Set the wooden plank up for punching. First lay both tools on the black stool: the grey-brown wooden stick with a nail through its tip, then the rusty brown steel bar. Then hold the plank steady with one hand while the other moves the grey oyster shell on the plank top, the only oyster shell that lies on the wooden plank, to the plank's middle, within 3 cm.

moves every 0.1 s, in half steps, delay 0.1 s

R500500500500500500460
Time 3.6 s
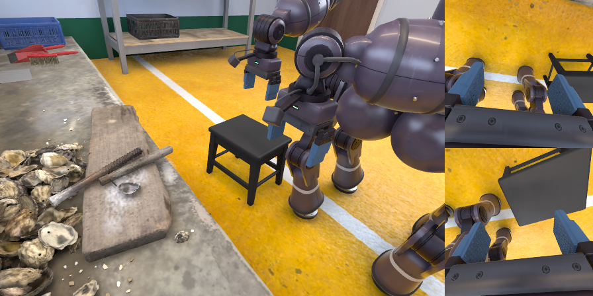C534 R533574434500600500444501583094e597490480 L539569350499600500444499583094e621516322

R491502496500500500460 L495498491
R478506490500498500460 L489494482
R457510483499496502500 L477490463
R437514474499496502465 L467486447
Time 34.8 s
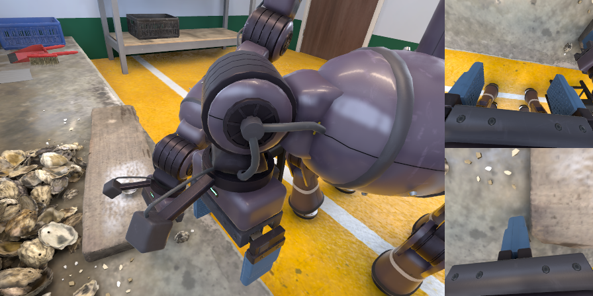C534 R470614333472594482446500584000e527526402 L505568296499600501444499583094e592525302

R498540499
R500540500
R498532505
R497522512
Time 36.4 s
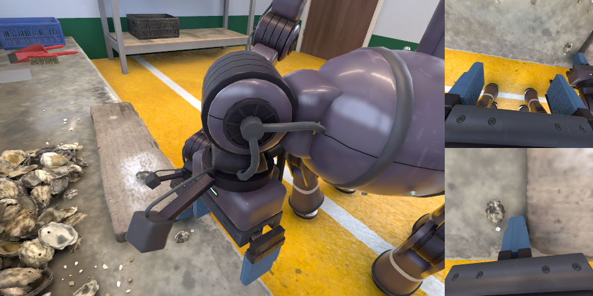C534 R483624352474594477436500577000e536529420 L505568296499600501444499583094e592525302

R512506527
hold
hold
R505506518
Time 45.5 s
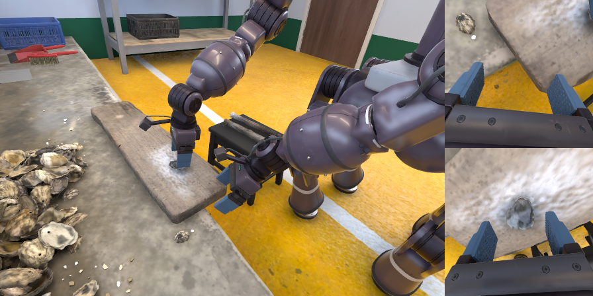C534 R475612396490599497467499594072e533522450 L505618366436577503504500600094e579520323

Le482490496
Le481490498
L500502500
L500506500
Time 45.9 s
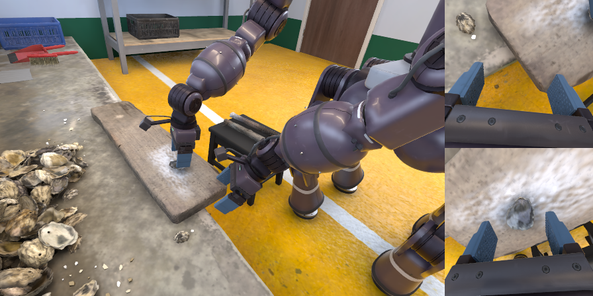C534 R475612396490599497467499594072e533522450 L505618366436577503504500600094e575518323

L497508501
L497508501
L500506500
L500506500
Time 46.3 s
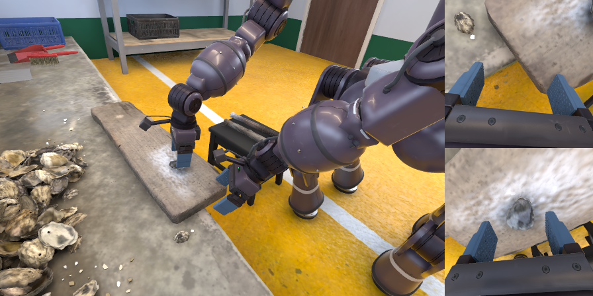C534 R475612396490599497467499594072e533522450 L505619366436577503504500600094e575517326

L500508500
L500508500
L501500498
hold
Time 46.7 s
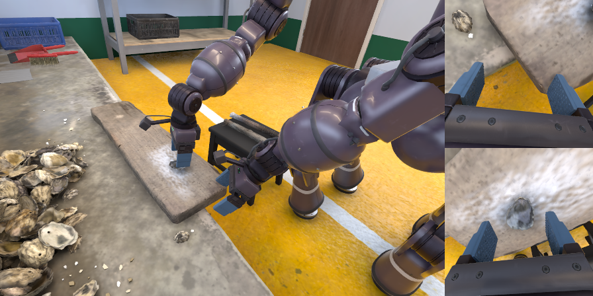C534 R475612396490599497467499594072e533522450 L505620366436577504505499600094e575517329

hold
hold
hold
hold
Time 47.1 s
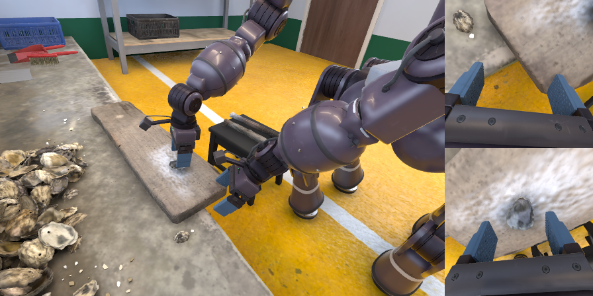C534 R475612396490599497467499594072e533522450 L505620366436577503505500600094e575517327

R500502500 L502502501
R498506499
R498510499
R496510498 L500502500
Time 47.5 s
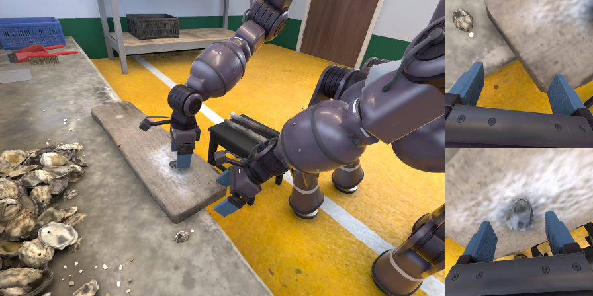C534 R475613396490599497467499594072e533522449 L505620366436577503504500600094e575517328

R497512501
R496512500
R497512501
R496510500 L499502497
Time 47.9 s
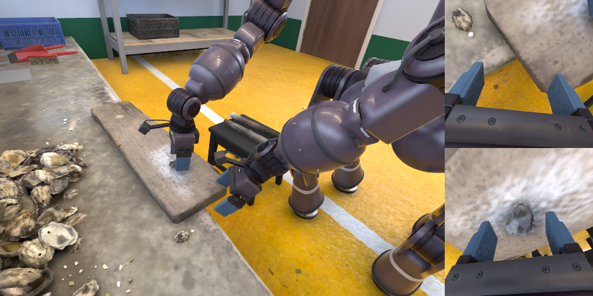C534 R474616396490599497467499594072e532522447 L505620366436577503505500600094e575517328

R496510498
R496510498
R498512499
R500512500
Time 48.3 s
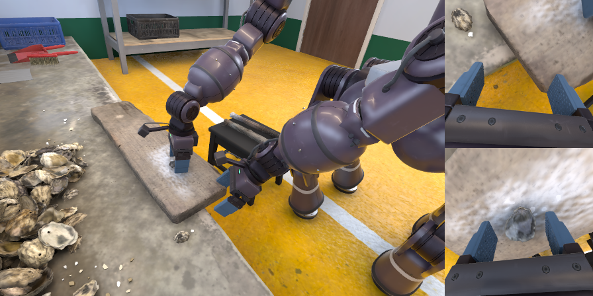C534 R474618396490599497467499594072e531523446 L505620366436577504505499600094e575517328

R500512500
R500512500
R500510500
hold
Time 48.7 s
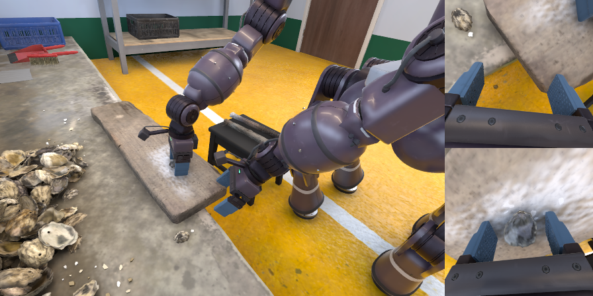C534 R474620396490599497467499594072e531523444 L505620366436577504505499600094e575517328

hold
R500500500500500500497
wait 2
R500500500500500500497
R500500500500500500497
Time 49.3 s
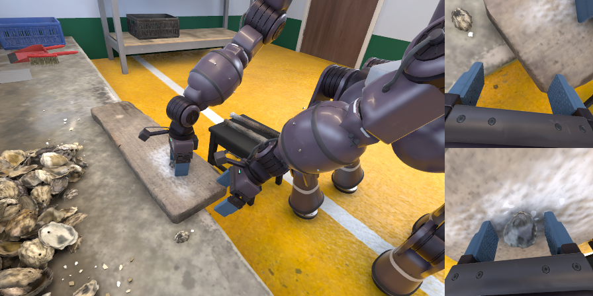C534 R474621396490599497467499594069e531523443 L505620366436577504505499600094e575517328

hold
R500500500500500500497
hold
R500500500500500500497
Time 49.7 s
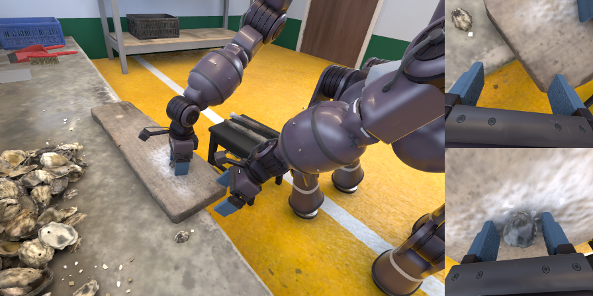C534 R474621396490599497467499594063e531523444 L505620366436577504505499600094e575517328

hold
R500500500500500500497
hold
R500500500500500500497
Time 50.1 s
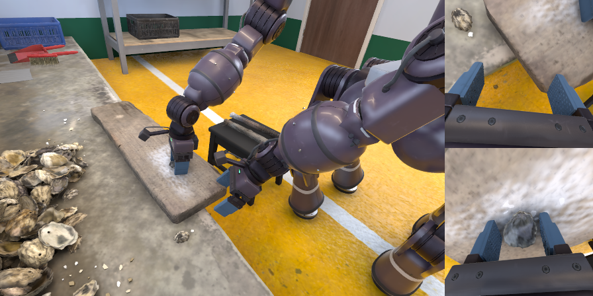C534 R474621396490599497467499594057e531523444 L505620366436577504505499600094e575517328

hold
R500502500500500500497
hold
R498500499500500500497
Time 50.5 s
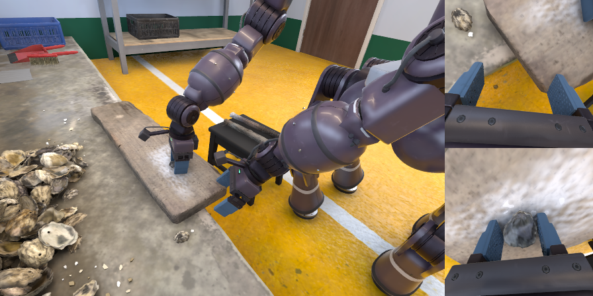C534 R474621396490599497467499594051e531523444 L505620366436577504505499600094e575517328

hold
R500500500500500500497
hold
R500500500500500500497
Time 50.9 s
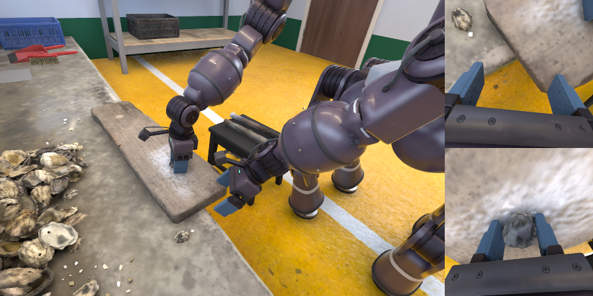C534 R474621396490599497467499594046e531523443 L505620366436577504505499600094e575517328

hold
R500500500500500500497
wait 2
R500486500 L499504497
R497468501
R488456512
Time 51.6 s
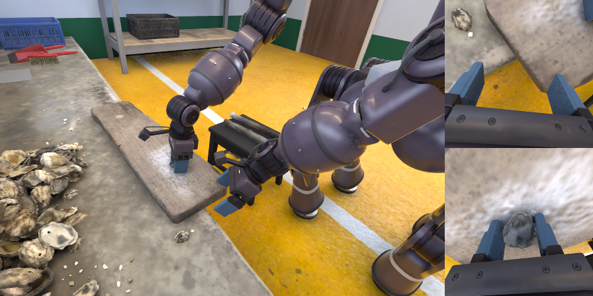C534 R474620396490599497467499594045e531523444 L505620366436577504505499600094e575517328

R479454526
R460466548
R444484565
R435496576
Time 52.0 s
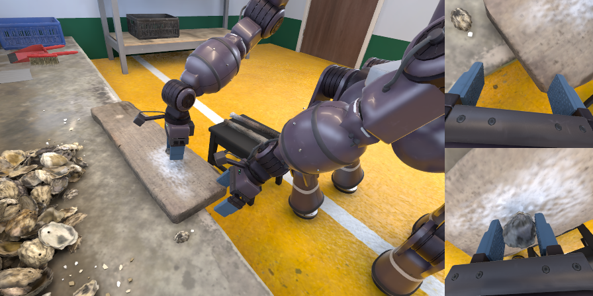C534 R469611401490599497467499594045e530520451 L505620366436577504505499600094e575517328

R432498577
R433500579
R433500579
R434500577
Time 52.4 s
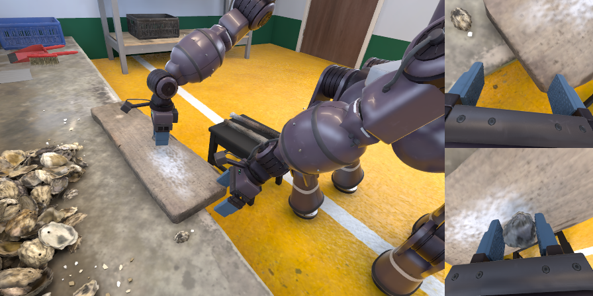C534 R455610418490599497467499594045e522516455 L505620366436577504505499600094e575517328

R439504571
R454518554
R471530535
R489538515
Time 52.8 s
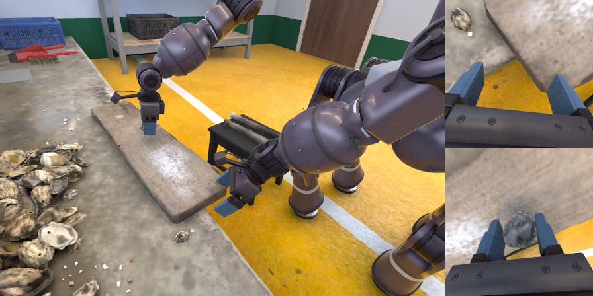C534 R442611432490599497467500594045e513512452 L505620366436577504505499600094e575517328

R496538505
R498532499
R501522498
R501512498
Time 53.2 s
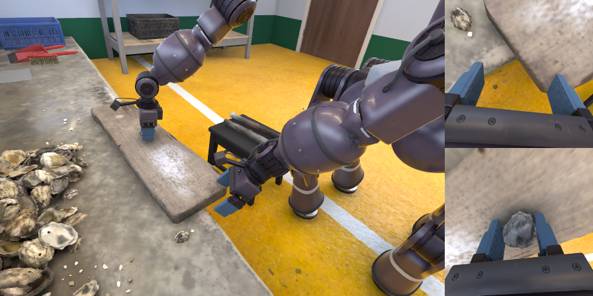C534 R441619435490599497467499594045e508513442 L505620366436577504505499600094e575517328

hold
hold
hold
R502502501
R500504500500500500522
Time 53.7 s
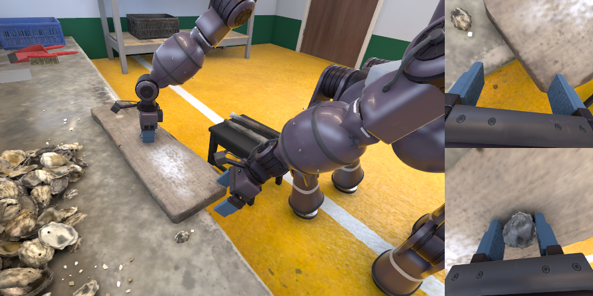C534 R441620434490599497467499594045e507514440 L505620366436577504505499600094e575517328

R500504500
hold
hold
hold
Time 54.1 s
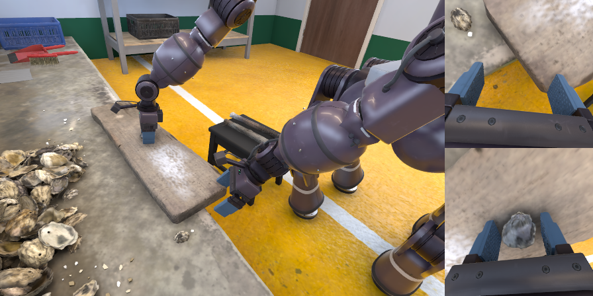C534 R441621435490599497467499594067e507514440 L505620366436577504505499600094e575517328

hold
R500500500
R500486500500496500500
R501468503500492500497 L499502497
R510456511500490500500 L504490495
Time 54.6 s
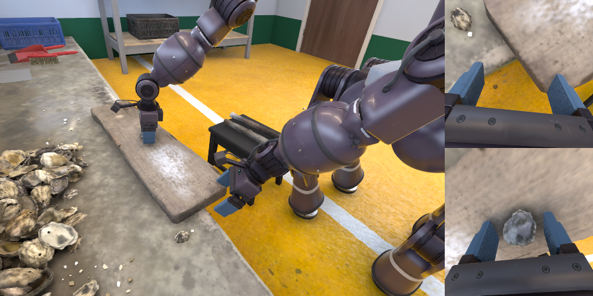C534 R441619434490599497465499594067e508514442 L505620366436577504505499600094e575517328

R524456520500488500500 L510476492
R541464521500486500500 L518460480
R555480519498486499497 L524452471
R565492517500486500500 L526448461e501492393
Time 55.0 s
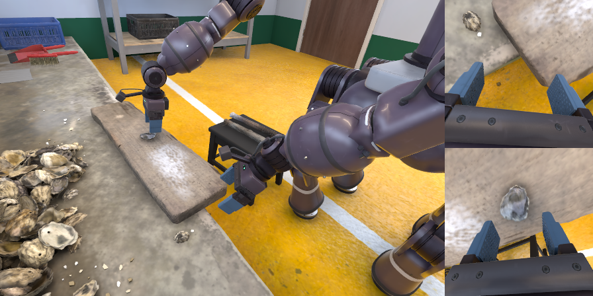C534 R447610438490599496457499590061e516511457 L508614363436577503504500600094e575518315

R581502515500482500497 L531440451e501484386
R597510514500478500500 L537430438e507476378
R604516513498478499497 L540430432e514472383
R597516509498480499500 L535434437
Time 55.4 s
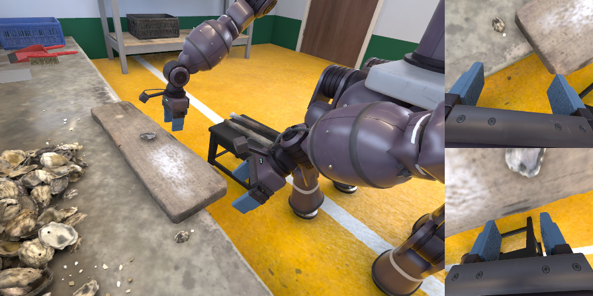C534 R466611441491599495445499583055e528509470 L515601352436577503505500600094e576516291

R574528507500486500497 L526450453
R547544504 L517466468
R520554500501502498497 L507484484
R502556496501506498500
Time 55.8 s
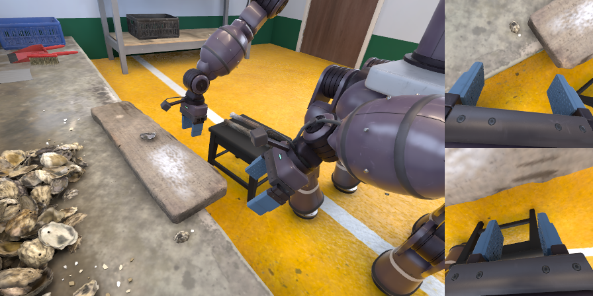C534 R479618442491599494438499579049e537509473 L520591343436577503505500600094e579511275

R491548491500506500497 L500500500
R487534490500504500500
R481518485500504500497
R478506481500504500500
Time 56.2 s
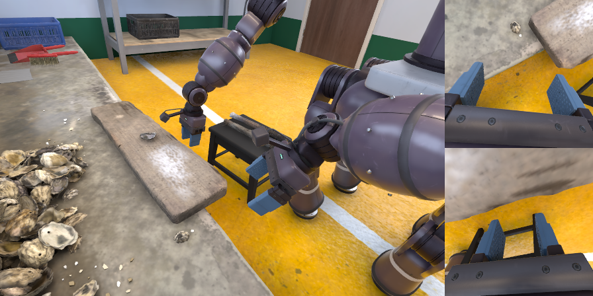C534 R477627441492600495441500581043e534515464 L520591343436577503505500600094e580510274

R478500470500504500497
R480500462500504500500
R473500448499504502497
R470500440499506502500
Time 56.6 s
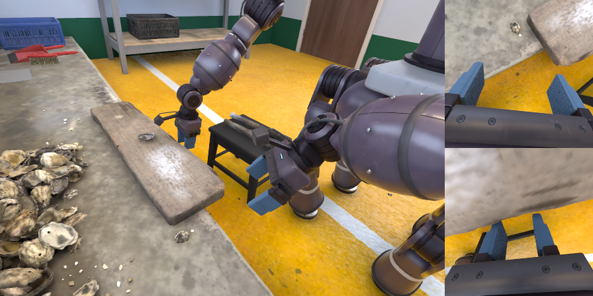C534 R474628435492600495443499582036e531517460 L520591343436577503505500600094e580511274

R471498443499506502497
R473498444497506501500
R473500444497506501497
R473500444497506501500
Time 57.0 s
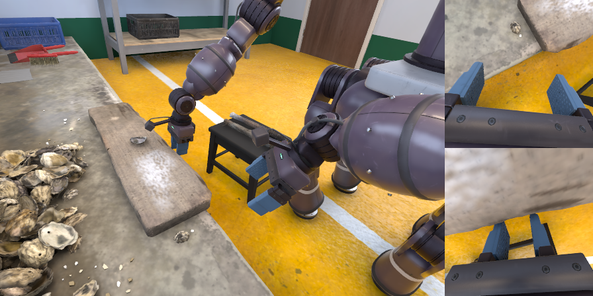C534 R469628425492600496447499585029e528519453 L520591343436576503505500600094e580510274

R473500444499506502497
R473498444499506502500
R474498446497506501497
R477498454
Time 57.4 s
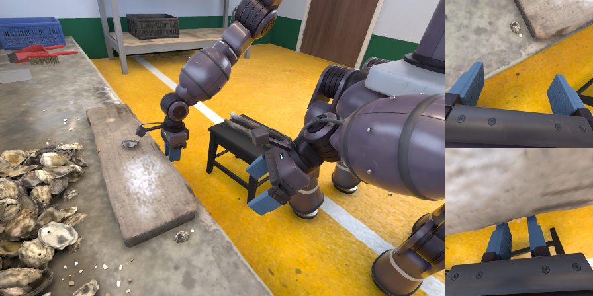C534 R465628416492600496450499587023e524521445 L520591343436577503505500600094e580510274

R484498468499502502497
R490498482499502502500
R494498493497502501497
hold
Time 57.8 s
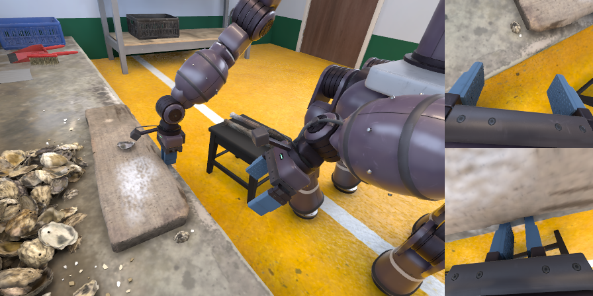C534 R463628412492600496452499587016e522521441 L520591343436577503505500600094e580510274

R494498495499500502497
hold
R493498497499500502497
hold
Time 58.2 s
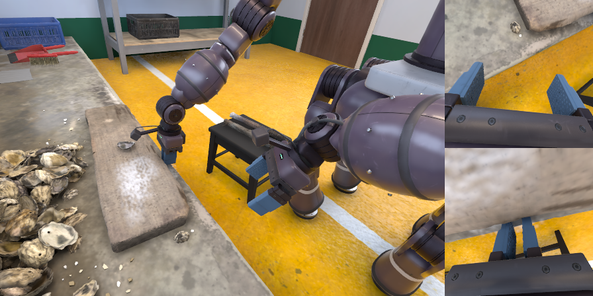C534 R463628411492600496451499587010e522521441 L520591343436577503505500600094e580510274

R493498497499500502497
hold
R494496499499502502540
R502490505499502502540
